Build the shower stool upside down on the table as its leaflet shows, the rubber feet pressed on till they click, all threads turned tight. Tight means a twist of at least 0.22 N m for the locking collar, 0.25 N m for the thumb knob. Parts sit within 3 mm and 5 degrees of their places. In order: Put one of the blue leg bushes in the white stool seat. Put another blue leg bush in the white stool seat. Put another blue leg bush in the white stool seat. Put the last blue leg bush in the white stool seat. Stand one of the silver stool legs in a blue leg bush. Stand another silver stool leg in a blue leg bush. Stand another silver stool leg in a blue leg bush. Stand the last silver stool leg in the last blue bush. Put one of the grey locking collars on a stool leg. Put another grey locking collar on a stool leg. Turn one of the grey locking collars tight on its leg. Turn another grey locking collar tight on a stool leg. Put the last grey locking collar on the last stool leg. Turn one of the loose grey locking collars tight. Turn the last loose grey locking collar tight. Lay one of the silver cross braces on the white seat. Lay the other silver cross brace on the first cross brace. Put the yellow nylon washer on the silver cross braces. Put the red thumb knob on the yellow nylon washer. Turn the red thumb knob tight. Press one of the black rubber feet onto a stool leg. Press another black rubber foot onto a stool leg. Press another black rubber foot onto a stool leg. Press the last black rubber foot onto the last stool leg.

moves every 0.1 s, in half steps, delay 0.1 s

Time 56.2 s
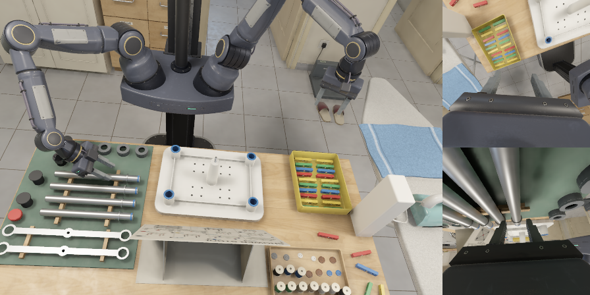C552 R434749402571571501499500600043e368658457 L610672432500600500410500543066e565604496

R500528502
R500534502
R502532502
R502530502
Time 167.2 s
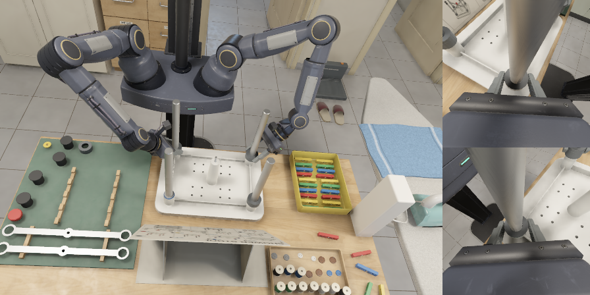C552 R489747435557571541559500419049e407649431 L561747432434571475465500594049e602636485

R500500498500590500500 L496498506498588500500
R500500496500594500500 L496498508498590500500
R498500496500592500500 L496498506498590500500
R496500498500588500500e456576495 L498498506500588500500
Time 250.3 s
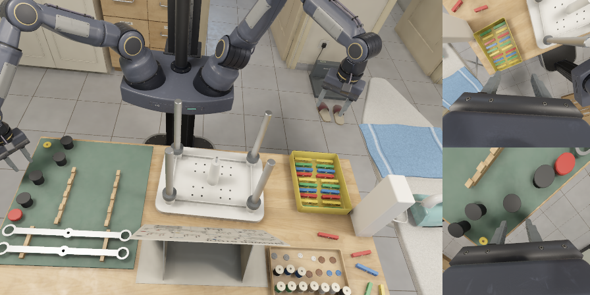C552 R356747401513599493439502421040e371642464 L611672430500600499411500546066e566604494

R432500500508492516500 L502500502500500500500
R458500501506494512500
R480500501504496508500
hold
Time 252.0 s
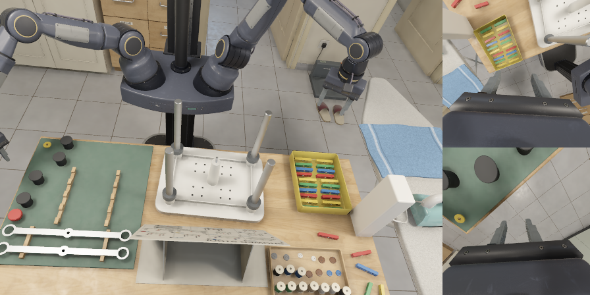C552 R341747399500600500445500416040e371647460 L612672432500600500410500544066e566604494

B494494544
B493492556
B492491566
B491490572
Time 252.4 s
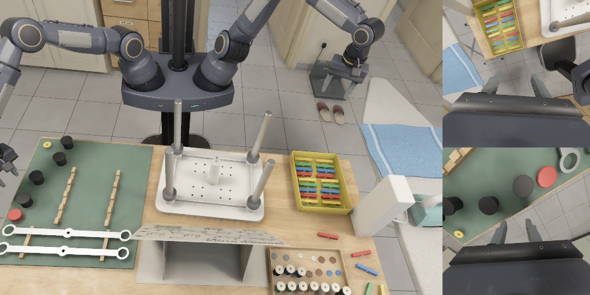C552 R357747383500600500457500410040e377647448 L620672454500600500405500531066e566604507

B491489576
B491489578
B491490577
B491490574
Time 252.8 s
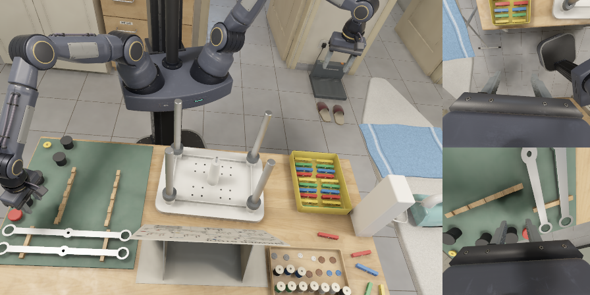C552 R385747362500600500478500402040e390647430 L627672489500600500400500509066e562604528

B492491566
B493492557
B494494547
B495495535
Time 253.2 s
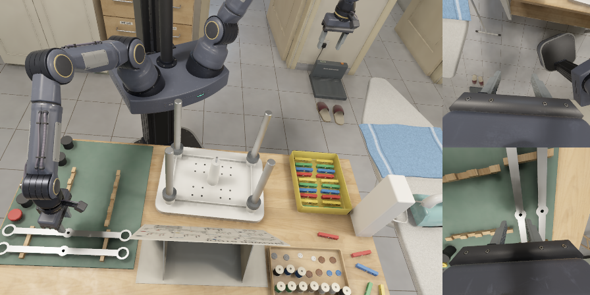C552 R412747350500600500497500400040e405647417 L627672519500600500400500491066e555604547

B497497522
hold
hold
hold
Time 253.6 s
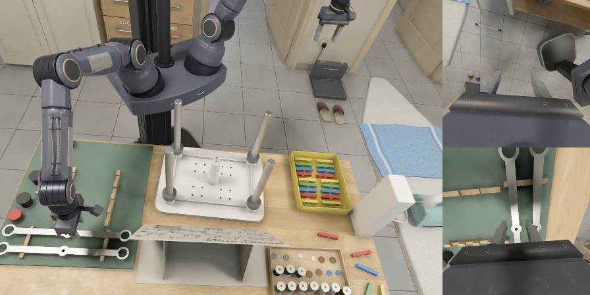C552 R420747347500600500502500400040e412647413 L625672527500600500401500486066e552604553

hold
R495508506
R491520508
R492524507500502500500
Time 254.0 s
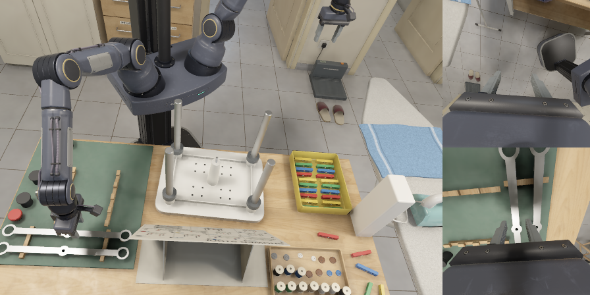C552 R420749348500600500502500400040e411647413 L625672527500600500401500486066e552604553

R496518505
R499508502
hold
hold
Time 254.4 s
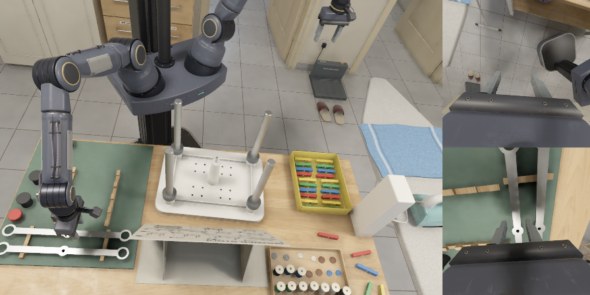C552 R419752348500600500501500400040e411649412 L625672527500600500401500486066e552604553

R500498503
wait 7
R502514501
R502528501
R500534500
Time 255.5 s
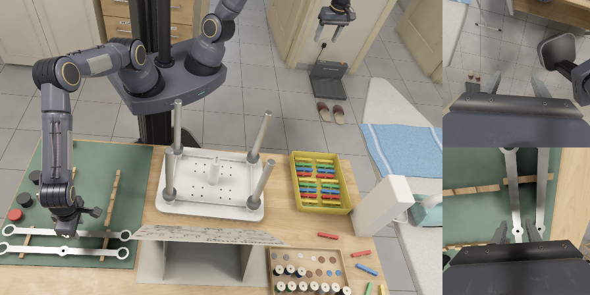C552 R419753348500600500501500400040e411650412 L625672527500600500401500486066e552604553

R498530499
R499526502
R500520503
R500512503
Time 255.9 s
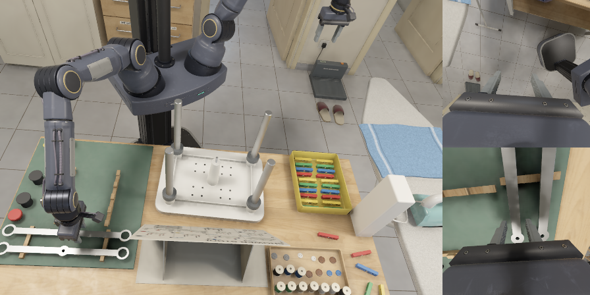C552 R419760348500600500501500400040e411654410 L625672527500600500401500486066e552604553

hold
hold
R499498502500498500467
hold
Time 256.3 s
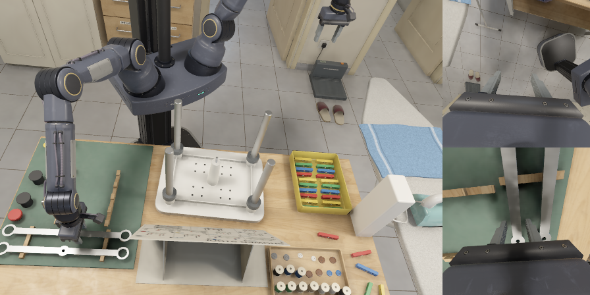C552 R419762348500600500501500400040e411655410 L625672527500600500401500486066e552604553

hold
hold
hold
hold
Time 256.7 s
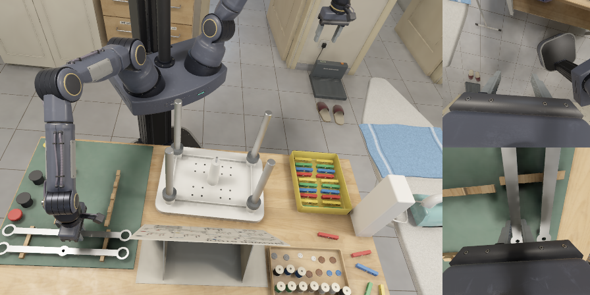C552 R419762348500600500502500400019e411655410 L625672527500600500401500486066e552604553

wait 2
R499468502
R502438507
R512414537498492499500
R524406571500482500500
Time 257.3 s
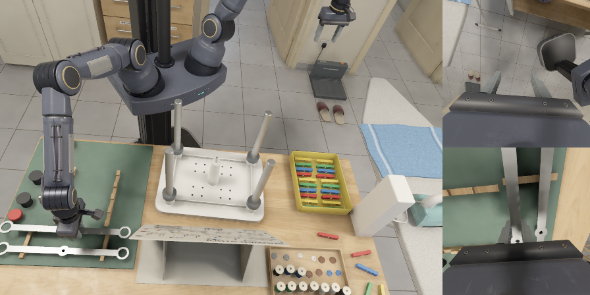C552 R420754349500600500502500400019e411651411 L625672527500600500401500486066e552604553

R537406593500480500500
R551412601500480500500
R562418604502482501500
R568422599502484501500
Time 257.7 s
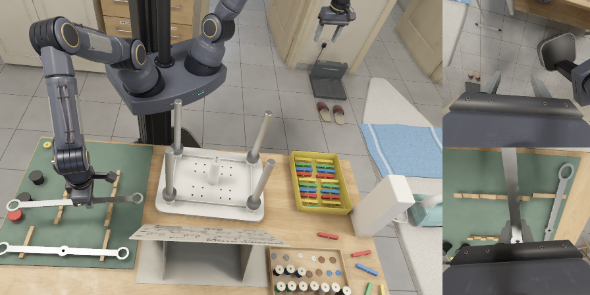C552 R429735368500600499516499401019e411629425 L625672527500600500401500486066e552604553

R579422595503484500500
R585422589503484500500
R590424580502486501500
R597424578500486500500
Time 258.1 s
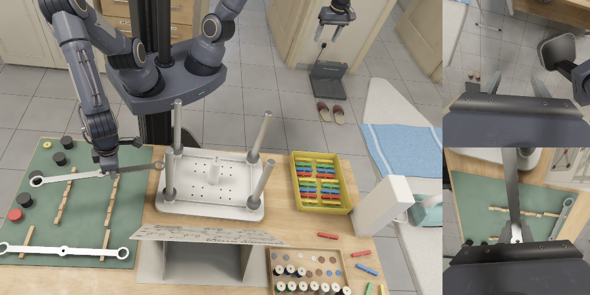C552 R446719386500600500527500404019e415615439 L625672527500600500401500486066e552604553

R603428570501486498500
R609428565501488498500
R612430557502488501500
R616432552500488500500
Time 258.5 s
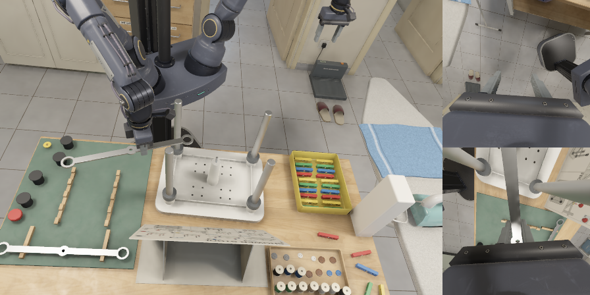C552 R468704400500600499536500407019e419608448 L625672527500600500401500486066e552604553

R618436546501488498500
R622436541501488498500e545512464
R620440533500490500500
R624442528500490500500
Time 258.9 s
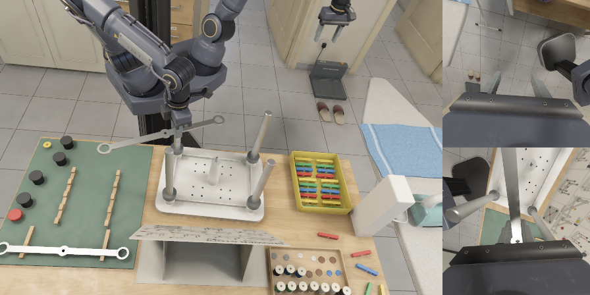C552 R494691408500600500544500410019e426609445 L626672527500600500401500486066e552604553

R626444525501490498500
R622448521500492500500
R605458514498494499500
R587466511498494499500
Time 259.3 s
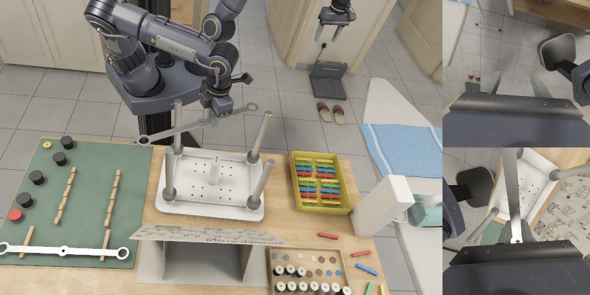C552 R520679412499600500549501413019e443613436 L626672527500600500401500486066e552604553

R561476506500494497500
R542484504
R519492502500498500500
hold
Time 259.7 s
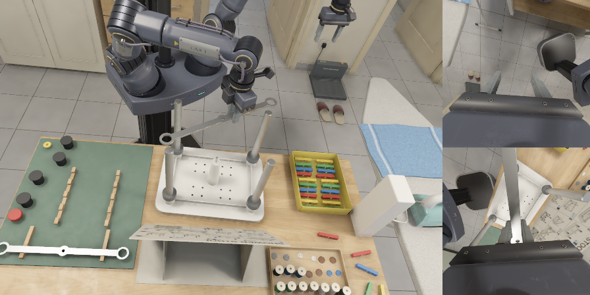C552 R533675413500600500552500415019e456617434 L626672527500600500401500486066e552604553

hold
R496498499
hold
hold
hold
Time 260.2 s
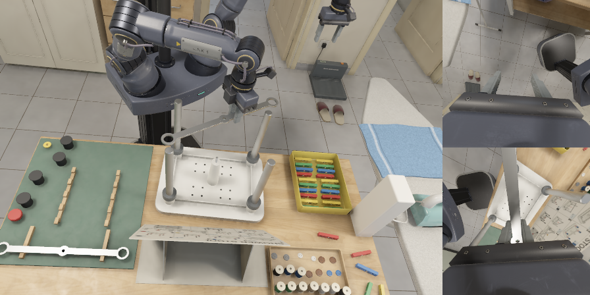C552 R533675413500600500552500415019e457618434 L626672527500600500401500486066e552604553

hold
hold
hold
R494498501
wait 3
R497516500
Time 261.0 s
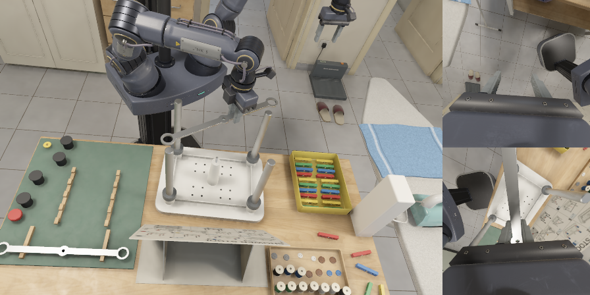C552 R533675413500600500552500415019e457618434 L626672527500600500401500486066e552604553

R498534503
R498540503
R498534503498500499500
R497526500
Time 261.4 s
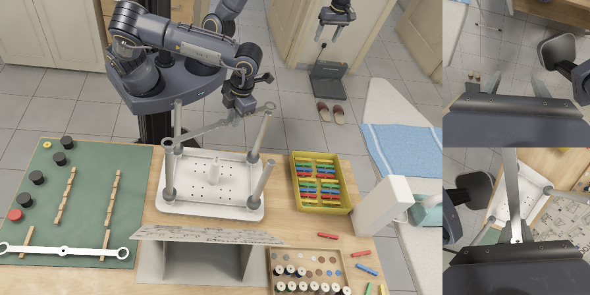C552 R533681413500600500552500415019e457618433 L626672527500600500401500486066e552604553

R497518500
R497514500
R497514500
R497516500
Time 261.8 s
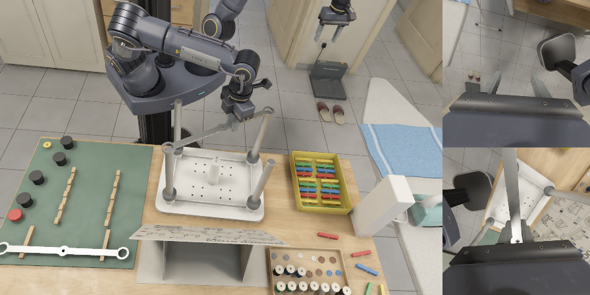C552 R533686413500600499552499415019e457619432 L626672527500600500401500486066e552604553

R498516503
R498508503
hold
hold
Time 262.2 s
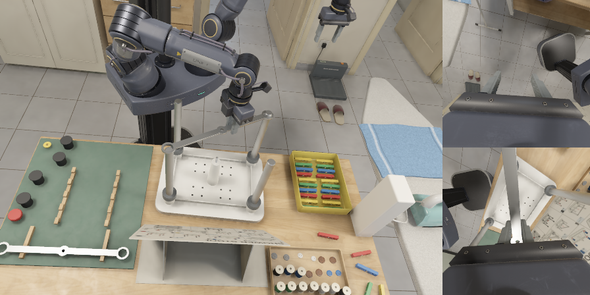C552 R533689413499600499552499415019e457619432 L626672527500600500401500486066e552604553

R496480502
R496460502
R496446502501498498500
R498446503
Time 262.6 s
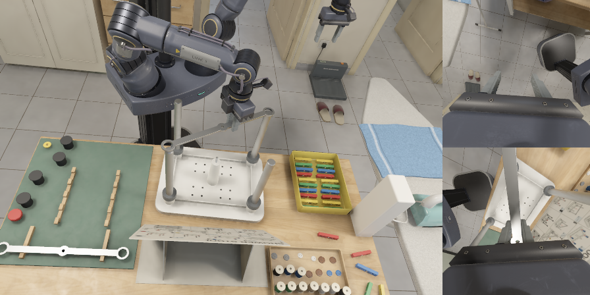C552 R533684413500600499552500415019e457619433 L626672527500600500401500486066e552604553

R498454499
R498466499
R497480500
hold
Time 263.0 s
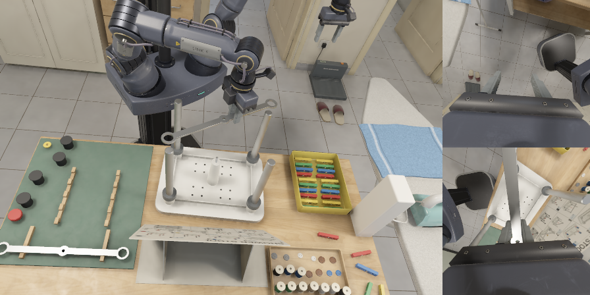C552 R533675413500600500553500415019e457617434 L626672527500600500401500486066e552604553

hold
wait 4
R497518500501500498500
R498538499502500497500
R500544497504500498500e497516480
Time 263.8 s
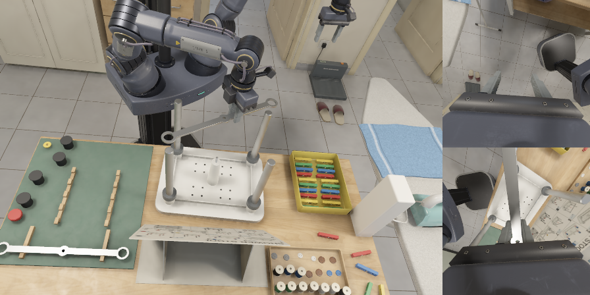C552 R533676414501600500553500415019e457617434 L626672527500600500401500486066e552604553

R498536499504500498500
R498526499
R497518500
R497516500
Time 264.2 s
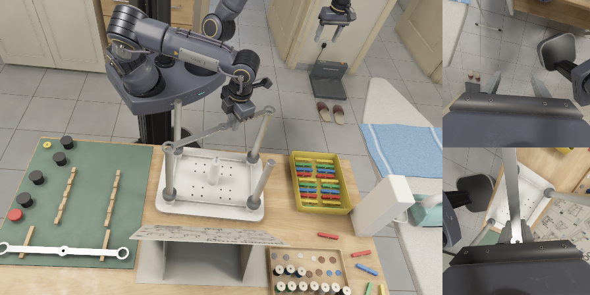C552 R533685413502600502553501415019e456620431 L626672527500600500401500486066e552604553

R496516502
R497516500
R497512500
R497506500
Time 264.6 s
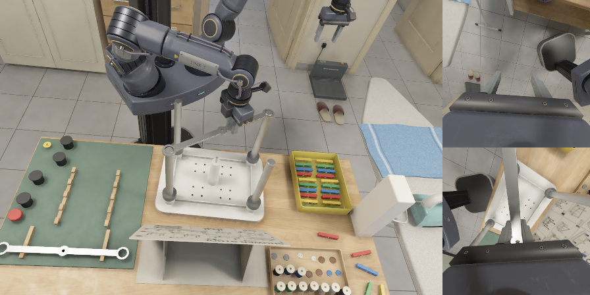C552 R533688413502600502553501415019e456620430 L626672527500600500401500486066e552604553

hold
hold
R497522500
R497550500
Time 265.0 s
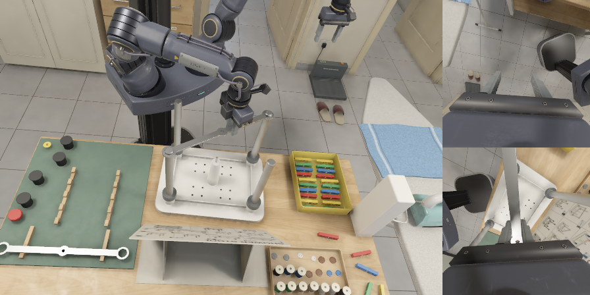C552 R533689413502600502553501415019e456621430 L626672527500600500401500486066e552604553

R496574502
R497580500
R497584500
R497582500
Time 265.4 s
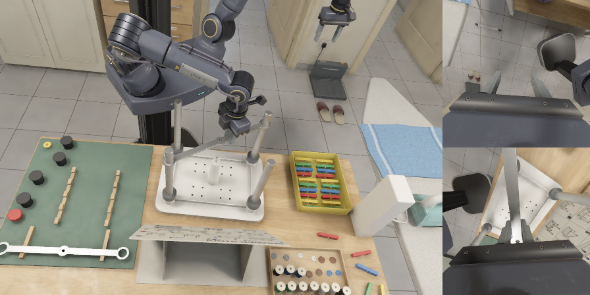C552 R533703413502600502553501415019e458624427 L626672527500600500401500486066e552604553

R497568500
R496554502
R497536500
R497524500
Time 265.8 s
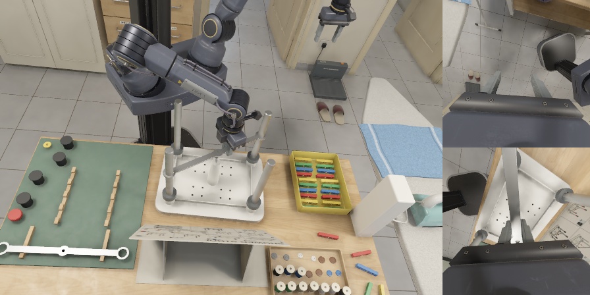C552 R533718413502600502553501415019e461629424 L626672527500600500401500486066e552604553

R497516500
R497514500
R497508500
hold
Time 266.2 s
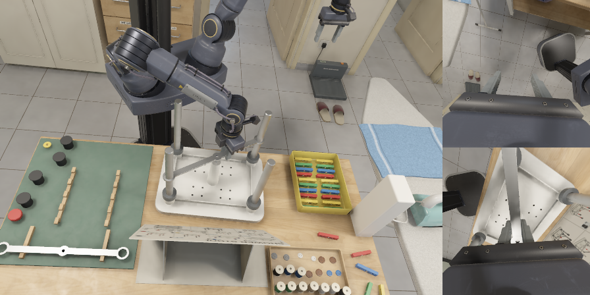C552 R533723413502600502553501415019e462630423 L626672527500600500401500486066e552604553

hold
R497508500
R497522500
R497528500
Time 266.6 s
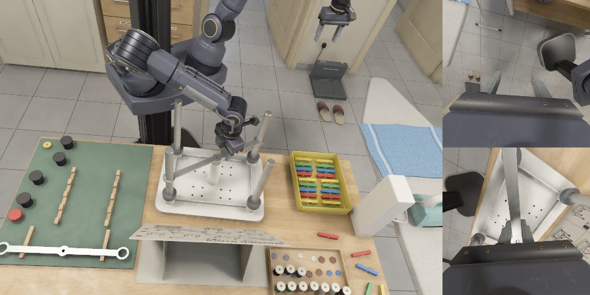C552 R533725413502600502553501415019e463631423 L626672527500600500401500486066e552604553

R497524500
R496514502
hold
R499498502
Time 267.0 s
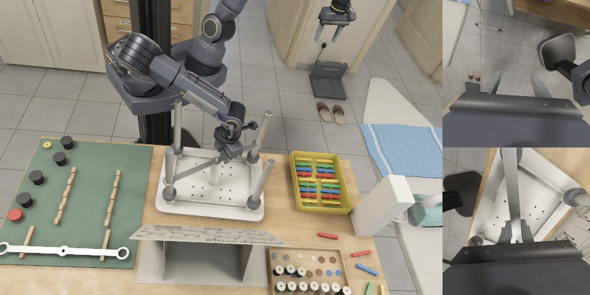C552 R533730413502600502553501415019e464633422 L626672527500600500401500486066e552604553

hold
R499498502501500498521
hold
R497498500
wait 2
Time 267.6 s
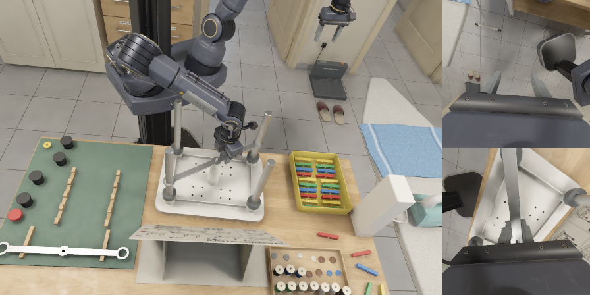C552 R533730413503600503553501415019e464633422 L626672527500600500401500486066e552604553

hold
hold
hold
R497472500
R491446498
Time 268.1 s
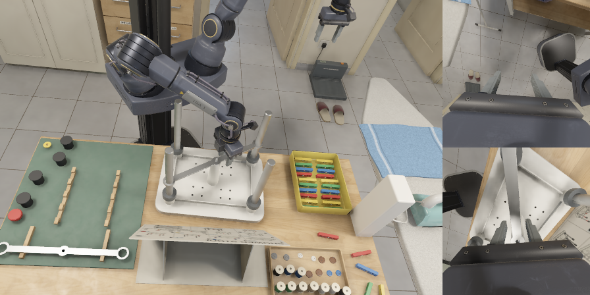C552 R533730413503600503553501415040e464633422 L626672527500600500401500486066e552604553

R462432494500502500500e453466510
R423440489499506502500e426458512
R391462485499508502500
R374488488500506500500
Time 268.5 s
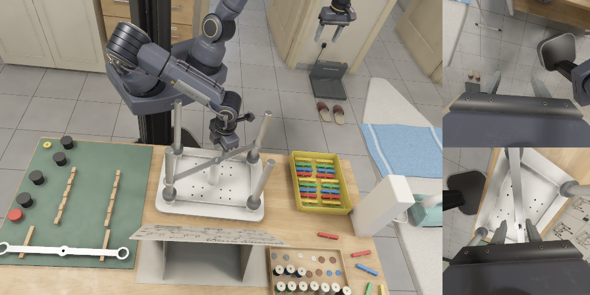C552 R526718412502600502551501414040e454626424 L626672527500600500401500486066e552604553

R366506489500506500500
R368516493500508500500
R369526494500510503500
R370534493500510503500
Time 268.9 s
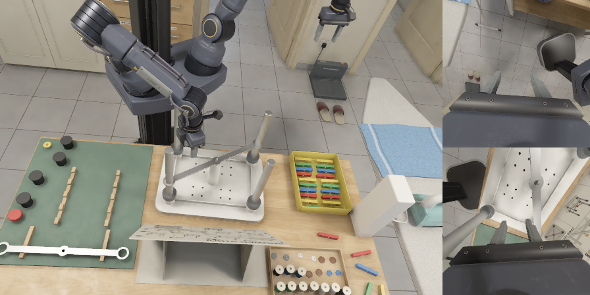C552 R499718410503600501547500411040e434617431 L625672527500600500401500486066e552604553

R372540484499512502500
R379544474499512502500
R389546454500512500500
R399544434500514500500
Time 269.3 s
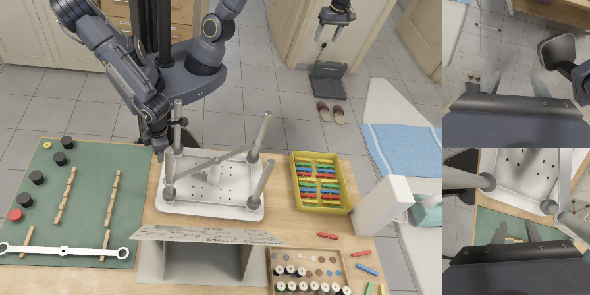C552 R472726407502600501539500408040e422615437 L625672527500600500401500486066e552604553

R407542415499514502500
R418538403499514502500
R427532397499514502500
R431528393499514502500e476554455
